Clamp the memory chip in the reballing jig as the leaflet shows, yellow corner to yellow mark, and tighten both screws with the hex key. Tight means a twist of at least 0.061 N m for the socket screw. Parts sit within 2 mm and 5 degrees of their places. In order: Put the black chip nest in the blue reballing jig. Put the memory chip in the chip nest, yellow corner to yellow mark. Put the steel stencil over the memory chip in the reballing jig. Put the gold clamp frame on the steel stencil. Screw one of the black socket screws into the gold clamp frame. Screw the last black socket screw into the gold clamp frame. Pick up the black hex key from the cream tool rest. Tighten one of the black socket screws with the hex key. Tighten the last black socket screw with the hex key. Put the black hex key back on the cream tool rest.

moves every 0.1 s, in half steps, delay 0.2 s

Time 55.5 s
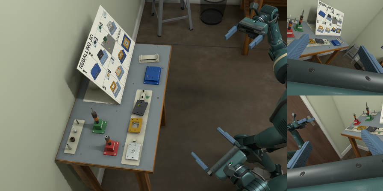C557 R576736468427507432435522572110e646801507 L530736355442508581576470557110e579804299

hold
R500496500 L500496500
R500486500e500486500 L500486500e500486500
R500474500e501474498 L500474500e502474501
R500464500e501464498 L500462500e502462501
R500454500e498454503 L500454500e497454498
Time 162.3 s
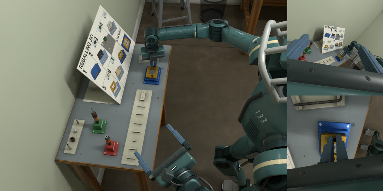C557 R487801496500600500600500491007e562739489 L488698340447508584579470553110e533767281

R502500501498620499500e500500500
R502500501498618499500
R502500501498616499500
R502500501498620499500
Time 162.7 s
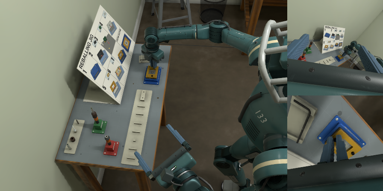C557 R487801496500600500564500423007e562740489 L488698340447508584579470553110e533767281

R502500501498618499500
R500500500498616499500
R500500500499618497500
R500500500498618499500
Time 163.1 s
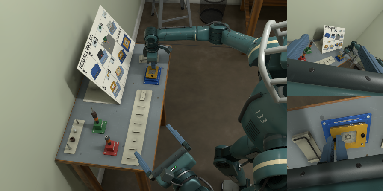C557 R487801496500600500480500402007e562742488 L487698340447508584579470553110e533767281

R500500500498618499500e502506497
R500500500498618499500
R500500500498616499500
R500500500500618500500
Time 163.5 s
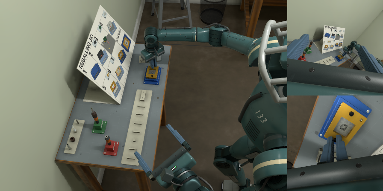C557 R487801496500600499406500465007e561745487 L488698340447508584579470553110e533767281

R500500500500618500500
R500500500498618499500e501508496
R500500500498616499500
R500500500498590499500
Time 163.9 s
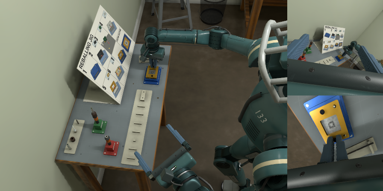C557 R487801496500600500415500552007e561747485 L488698340447508584580470553110e533767281

R500500500500542500500
R500500500500512500515
R500500500500502500504
hold
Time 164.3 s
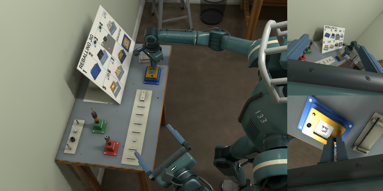C557 R487801496500600500443500582012e561749485 L488698340447508584579470553110e533767281

hold
R500500500500472500500
R500500500500424500500
R500500500502394501500
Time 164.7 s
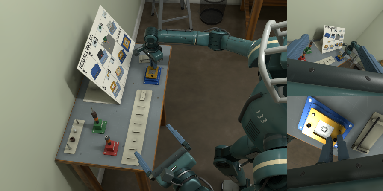C557 R487801496500600500441500580011e561749485 L488698340447508584579470553110e533767281

R500500500502384501500
R500500500500382500500e499482509
R500500500500382500500
R502500501502382501500
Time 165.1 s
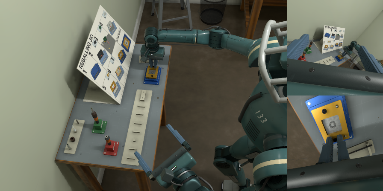C557 R487801496500600500401500514011e561747486 L488698340447508584579470553110e533767281

R503500499502380501500
R500498500502380501500
R500500500500384500500
R500500500500382500500
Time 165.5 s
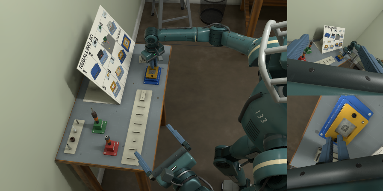C557 R487801496500600500427500431011e562744487 L488698340447508584579470553110e533767281

R499500502502382501500
R499500502502382501500e498486506
R500500500502382501500
R500500500502382501500
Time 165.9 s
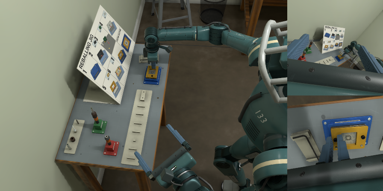C557 R487801496500600500508500400011e562743488 L488698340447508584579470553110e533767281

R500500500500384500500
R500500500500380500500
R500500500502382501500
R499500502502384501500
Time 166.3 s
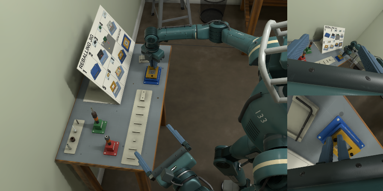C557 R487801496500600500589500455011e562740489 L488698340447508584579470553110e533767281

R500500500502382501500e499488504
R498500499502382501500
R500500500502382501500
R500500500500410500500
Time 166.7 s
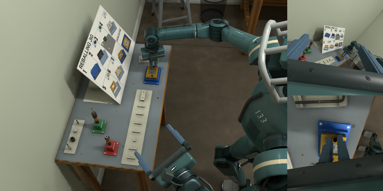C557 R487801496500600500595500531011e562739490 L488698340447508584579470553110e533767281

R500500500500458500500
hold
hold
R500500500500500500500
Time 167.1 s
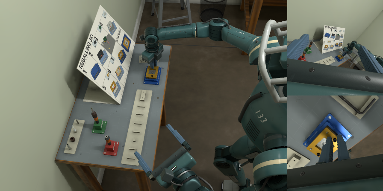C557 R487801496500600500567500574011e561738490 L488698340447508584579470553110e533767281

hold
hold
R500500500500500500489
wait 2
R500500500
R500500500500528500500
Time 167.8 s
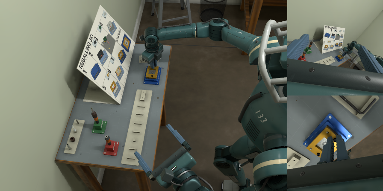C557 R487801496500600500567500575007e561738490 L488698340447508584579470553110e533767281

R500500500500574500500
R500500500500606500500
R500500500498618499500e498502499
R502500501498618499500
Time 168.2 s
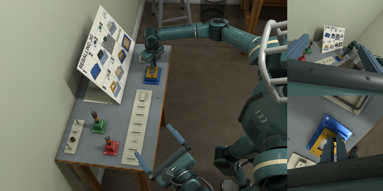C557 R487801496500600501589500546007e562739489 L488698340447508584579470553110e533767281

R502500501498618499500
R502500501498618499500
R502500501498618499500
R502500501498618499500
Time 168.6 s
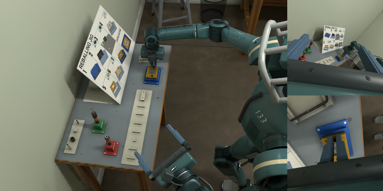C557 R487801496500600500595500469007e562740489 L488698340447508584579470553110e533767281

R502500501498618499500
R500500500499618497500e499500497
R500500500499618497500
R500500500498618499500
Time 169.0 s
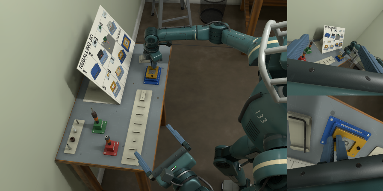C557 R487801496500600500524500403007e562742488 L487698340447508584579470553110e533767281

R500500500500616500500
R500500500500616500500
R500500500498618499500
R500500500497618501500
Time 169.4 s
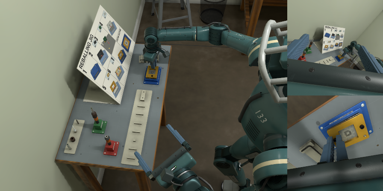C557 R487801496500600500439500421007e561744487 L488698340447508584579470553110e533767281

R500500500499618502500
R500500500498618499500e501504498
R500500500498618499500
R500500500498618499500
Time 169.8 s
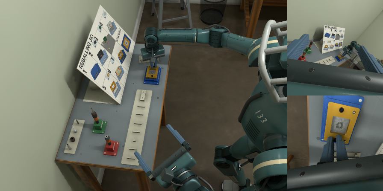C557 R487801496500600500400500498007e561746486 L488698340447508584579470553110e533767281

R500500500498618499500
R500500500500592500500
R500500500500544500500
R500500500500510500514
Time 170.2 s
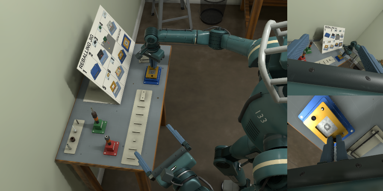C557 R487801496500600499434500575007e561748485 L488698340447508584579470553110e533767281

R500500500500500500504
hold
hold
R500500500500474500500
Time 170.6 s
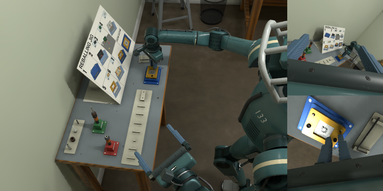C557 R487801496500600500443500582011e561749485 L488698340447508584580470553110e533767281

R500500500500426500500
R500500500502392501500
R500500500502382501500
R501500498500382500500e499484509
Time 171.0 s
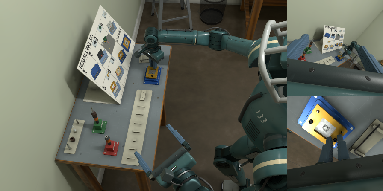C557 R487801496500600499424500564011e561748485 L488698340447508584579470553110e533767281

R500500500500382500500
R502500501502382501500
R500500500502384501500
R500498500502382501500
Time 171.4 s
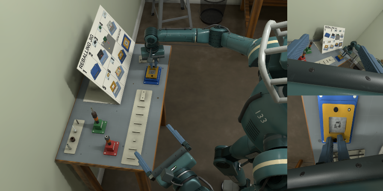C557 R487801496500600499402500480011e561745487 L488698340447508584579470553110e533767281

R500500500502382501500
R500500500502380501500e498486506
R502500501500382500500
R501500503500382500500
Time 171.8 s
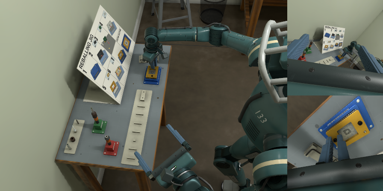C557 R487801496500600500454500411011e562744488 L488698340447508584579470553110e533767281

R500502500502382501500
R498500499502382501500
R500498500502382501500
R500500500502382501500
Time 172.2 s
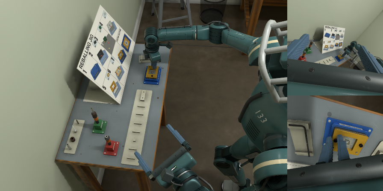C557 R487801496500600500551500414011e562741489 L488698340447508584579470553110e533767281

R500500500502382501500e501488506
R500500500502382501500
R499500502502382501500
R498500499502382501500
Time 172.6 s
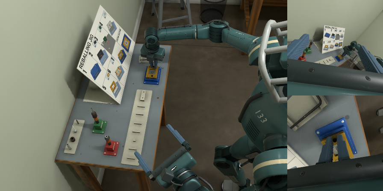C557 R487801496500600500599500486011e562739490 L488698340447508584579470553110e533767281

R498500499502382501500
R500500500500408500500
R500500500500456500500
hold
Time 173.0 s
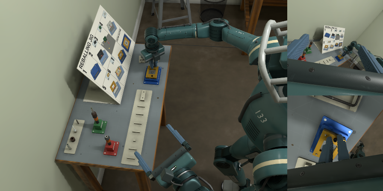C557 R487801496499600500575500567011e562738490 L488698340447508584579470553110e533767281

hold
R500500500500500500489
hold
hold
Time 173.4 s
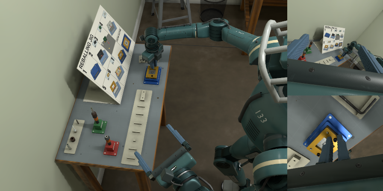C557 R487801496500600500567500574010e562738490 L488698340447508584579470553110e533767281

hold
R500500500500508500500
R500500500500550500500
R500500500498594499500e500500500
